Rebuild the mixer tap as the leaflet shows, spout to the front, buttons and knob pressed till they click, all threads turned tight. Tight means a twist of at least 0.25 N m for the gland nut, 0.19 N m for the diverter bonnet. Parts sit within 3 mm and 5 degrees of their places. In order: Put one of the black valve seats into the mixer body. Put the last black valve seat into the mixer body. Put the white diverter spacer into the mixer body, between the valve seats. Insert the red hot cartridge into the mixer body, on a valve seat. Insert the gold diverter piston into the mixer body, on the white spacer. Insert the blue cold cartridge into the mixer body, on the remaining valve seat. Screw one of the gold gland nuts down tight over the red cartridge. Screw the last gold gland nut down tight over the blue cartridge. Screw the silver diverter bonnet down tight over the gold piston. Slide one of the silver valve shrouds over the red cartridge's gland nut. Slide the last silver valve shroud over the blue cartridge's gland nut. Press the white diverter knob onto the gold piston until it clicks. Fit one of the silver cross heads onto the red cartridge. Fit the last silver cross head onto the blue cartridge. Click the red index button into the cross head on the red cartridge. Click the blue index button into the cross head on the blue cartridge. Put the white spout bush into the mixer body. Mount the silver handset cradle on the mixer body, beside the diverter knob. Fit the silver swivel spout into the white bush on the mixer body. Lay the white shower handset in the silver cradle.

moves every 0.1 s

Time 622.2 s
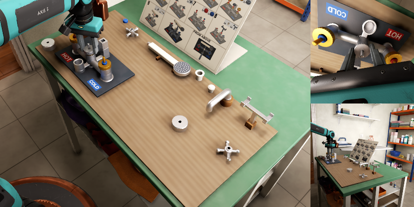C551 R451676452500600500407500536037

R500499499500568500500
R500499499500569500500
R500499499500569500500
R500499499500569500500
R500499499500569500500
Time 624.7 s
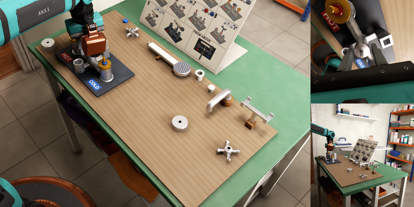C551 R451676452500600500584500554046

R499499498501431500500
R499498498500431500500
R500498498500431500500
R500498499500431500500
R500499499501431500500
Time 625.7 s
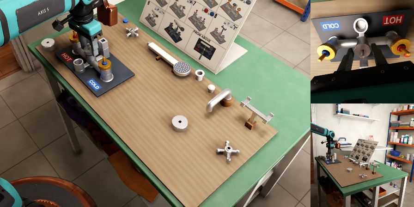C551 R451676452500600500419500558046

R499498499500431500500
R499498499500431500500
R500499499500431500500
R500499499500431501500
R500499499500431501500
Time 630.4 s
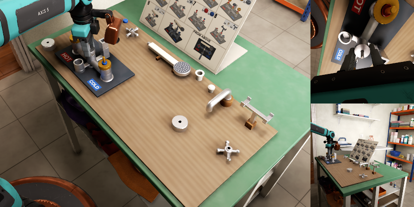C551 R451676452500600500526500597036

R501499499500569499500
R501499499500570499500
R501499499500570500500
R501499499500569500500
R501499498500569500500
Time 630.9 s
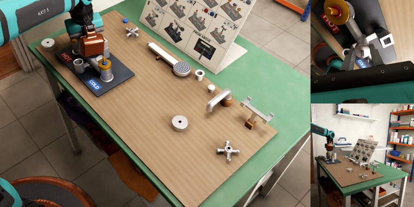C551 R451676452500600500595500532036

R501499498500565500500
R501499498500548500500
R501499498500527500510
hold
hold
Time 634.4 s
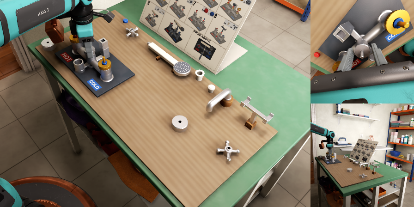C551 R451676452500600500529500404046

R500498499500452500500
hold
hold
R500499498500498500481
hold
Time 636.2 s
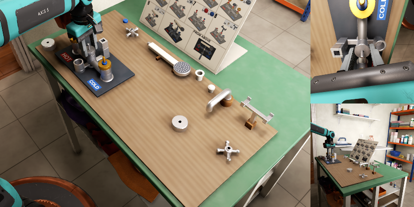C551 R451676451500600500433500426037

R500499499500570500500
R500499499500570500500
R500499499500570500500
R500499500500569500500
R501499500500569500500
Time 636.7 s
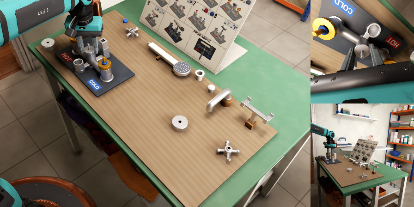C551 R451676451500600500401500515037

R501499500500569500500
R501499500500570500500
R501499499501570499500
R501499499501570499500
R501499499500570499500
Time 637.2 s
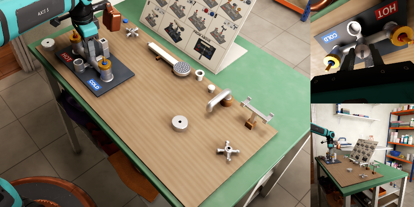C551 R451676452500600500458500591037

R501499499500570499500
R502499499500570500500
R502499499500569499500
R502499499500569499500
R502499498500569499500
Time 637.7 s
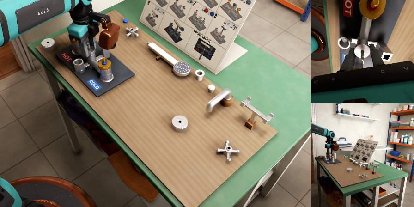C551 R451676452500600500552500586037

R502499498500570500500
R501499498500570500500
R501499498499570500500
R501499498499566500500
R501499498499548500500
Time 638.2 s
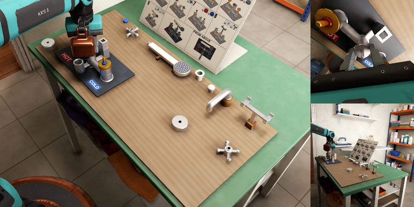C551 R451676452500600500600500504037

R501499498499527500510
R501499498500509500509
R500499498500502500500
hold
R499499499500496500500
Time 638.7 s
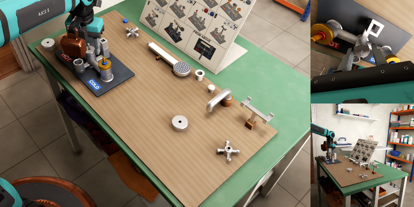C551 R451676452500600500598500481046

R500499499500478500500
R500499499500457500500
R500498499500440500500
R500498499500433500500
R500499499500431500500
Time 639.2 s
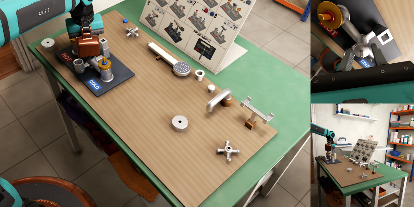C551 R451676452500600500593500536046

R500499499500431500500
R499499499500431500500
R499499499501431500500
R499499499501431500500
R500499498501431500500
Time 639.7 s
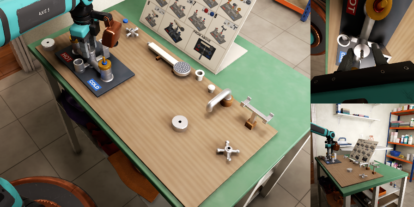C551 R451677452500600500522500597046

R500498498501431500500
R500498498501431500500
R500498499501431500500
R500499499500431500500
R500499499500431500500
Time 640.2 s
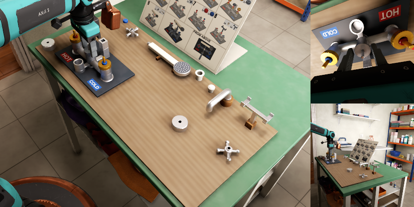C551 R451676452500600500432500573046

R499499499500431500500
R499499499501431500500
R499499499501431500500
R500499499501431500500
R500498499500431500500
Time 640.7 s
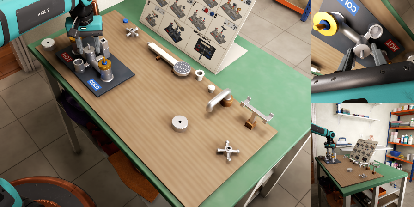C551 R451676452500600500401500484046

R500498499500431500500
R500499499500431500500
R500499499500431500500
R500499499500431500500
R500499499500431500500
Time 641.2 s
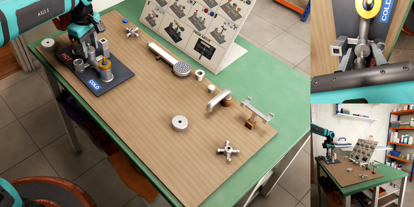C551 R451676452500600500458500409046

R500499499500431500500
R500499499499431500500
R500498498499431500500
R500498499499431500500
R500499499500435500500
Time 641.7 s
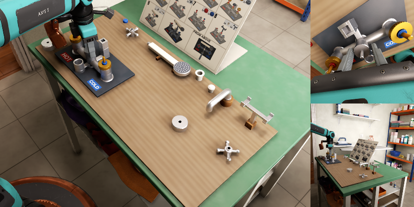C551 R451676452500600500552500414046

R499499499500453500500
R499499499500474500500
hold
R500499499500498500481
R500499499
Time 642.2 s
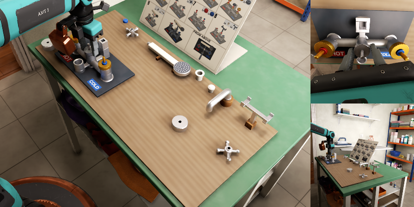C551 R451676452500600500582500443037

hold
hold
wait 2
R500499498500523500500
R500499498500546500500
R500499498500566500500
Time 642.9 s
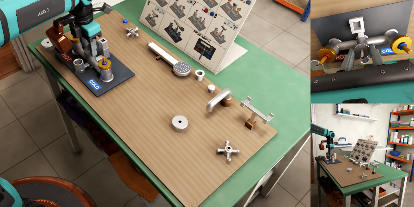C551 R451676452500600500563500422037

R500499498500572500500
R500499498500573500500
R500499499500574500500
R500499499500574500500
R501499499500574500500
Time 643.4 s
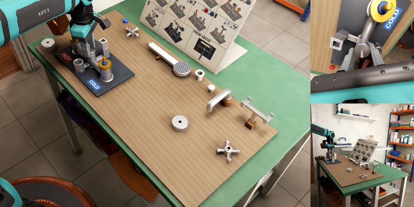C551 R451676452500600500466500406037

R501499499500573500500
R501499499500573500500
R500499499500573500500
R500499499500573500500
R500499499500573500500
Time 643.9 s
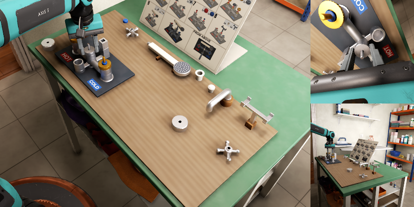C551 R451677452500600500402500481037

R501499499500573500500
R501499499500573500500
R501499499500573500500
R501499499500574500500
R501499499500571500500
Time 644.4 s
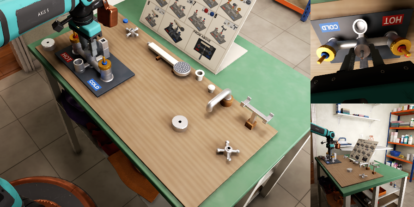C551 R451677452500600500433500575037

R501499499500560500500
R501499499500546500500
R501499499500531500500
R501499499500521499500
R501499499500515499500
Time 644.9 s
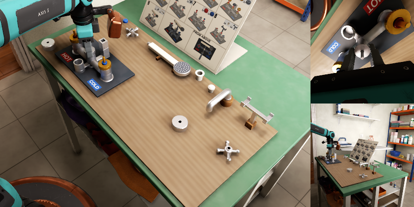C551 R451677452500600500484500599037

R501499499500513499500
R501499499500512500500
R501499499500512500500
R501499499500512500500
R501499499500512499500
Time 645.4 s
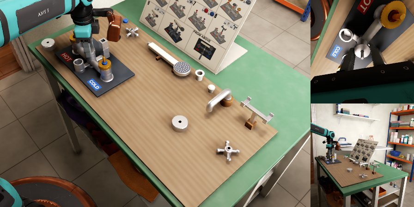C551 R451677452499600500501500600037

R501499499500510499500
R501499499500507499500
R501499499500505500500
R501499499500505500500
R501499499500505500500
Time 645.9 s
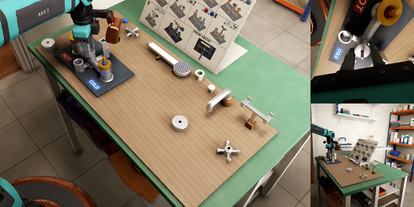C551 R451677452500600500510500599037

R501499499500505499500
R501499499500504499500
R500499499500500500500
hold
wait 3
R500499499500502500500
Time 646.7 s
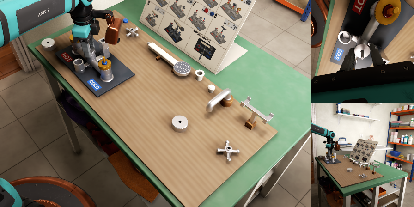C551 R451677452500600500513500599037

R500499499500505500500
R500499499500508500500
R500499499500510500500
R500499499500512500500
R500499499500512500500
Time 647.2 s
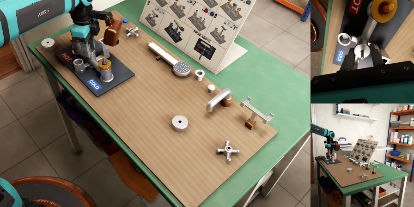C551 R451677452500600500524500597037

R500499499500510500500
R500499499500507500500
R500499499500505500500
R500499499500505500500
R500499499500505500500
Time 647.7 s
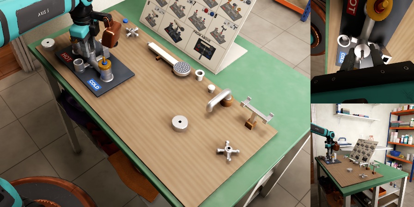C551 R451677452500600500532500595037

R500499499500505500500
R500499499500505500500
R499499499500505500500
R499499499500505500500
R499499499500505500500
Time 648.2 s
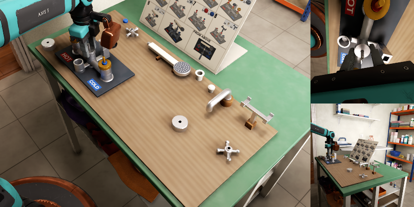C551 R451677452500600500537500593037

R500499499500504500500
R500499499500505500500
R500499499500507500500
R500499499500509500500
R500499499500511500500
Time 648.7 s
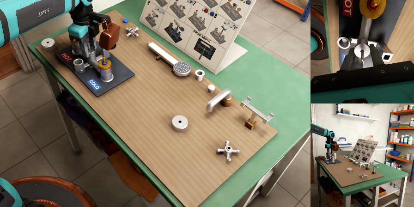C551 R451677452500600500544500590037

R500499499501511500500
R500499499501511500500
R499499499500511500500
R499499499500511500500
R499499499500511500500
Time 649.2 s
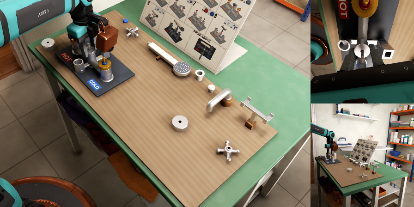C551 R451677452500600500556500583036

R500499499500512500500
R500499499500498500500
hold
hold
hold
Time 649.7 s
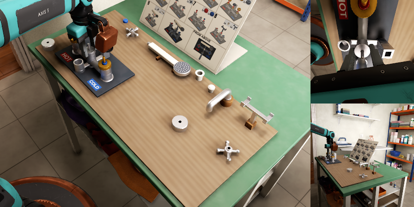C551 R451677452500600500557500582036

hold
R500499499500499500514
hold
hold
hold
R499495499
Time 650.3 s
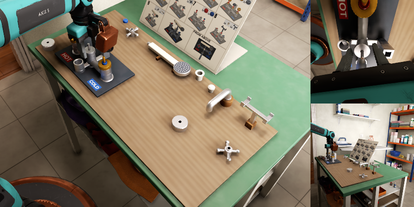C551 R451677452500600500556500583050

R499486499
R496476500500498500500
R490466504500495500500
R481464509500490500503
R473469514501485500500
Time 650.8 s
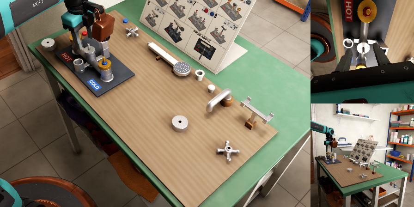C551 R447666454500600500551500586053

R467478517500480500503
R464487518500478500500
R463493519500477500500
R463496519501477500500
R463498519501476501505
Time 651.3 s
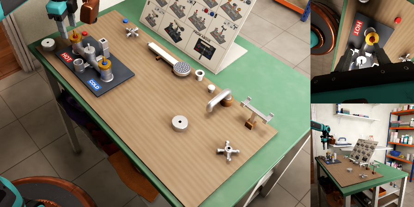C551 R433662462500600500522500598061

R463500519500476501500
R463502519500476501500
R463505519500477500500
R463507518501477500505
R464511518501477500500
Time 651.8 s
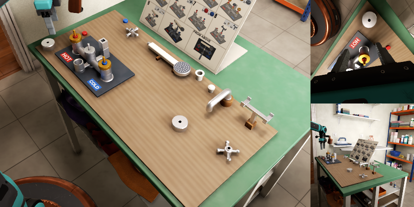C551 R418664470500600500489500599066

R466516517500477501500
R470522516500477501500
R474528513500478501500
R481534509501482500500
R487535505501488500500
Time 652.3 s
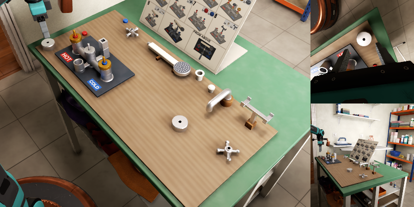C551 R407675477500600500459500591066

R494530502501494500500
R497521500
R499511499
hold
hold
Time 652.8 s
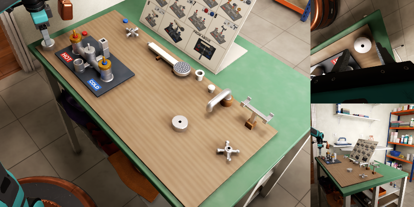C551 R406682477500600500456500590066

hold
R500505499500501500500
R500512500
R501519500
R500520500
R500517499
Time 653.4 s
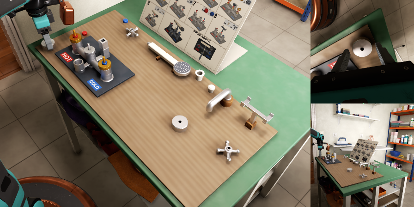C551 R407688477500600500457500590066

R500512499
R500506499
R500502499
hold
hold
R500499499500500500473
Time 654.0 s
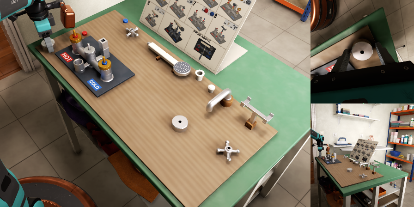C551 R406691477500600500457500590066

hold
hold
hold
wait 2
R500488498
R500477498
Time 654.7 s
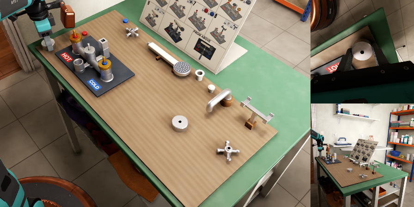C551 R407691477500600500457500590049

R503461498500495500500
R506450497500489500500
R513445496500482500500
R519446494500478500500
R528451491500476500500
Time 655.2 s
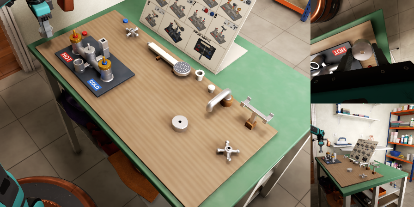C551 R410673476500600500443500582049

R536458489500476500500
R544467486500476499500
R549476486500476499500
R550485485500478499500
R546493486500481500500
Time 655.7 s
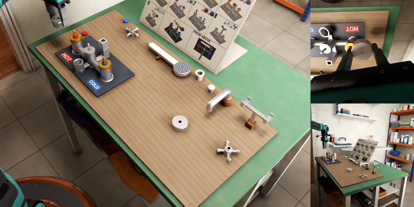C551 R427660472500600500419500558049

R535505489500487500500
R522516493
R510522496500497499500
R504521498
R501514498
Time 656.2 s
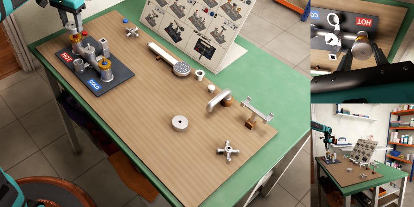C551 R436666469500600500412500548049

hold
hold
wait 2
R500499499
R500502499
R500504499
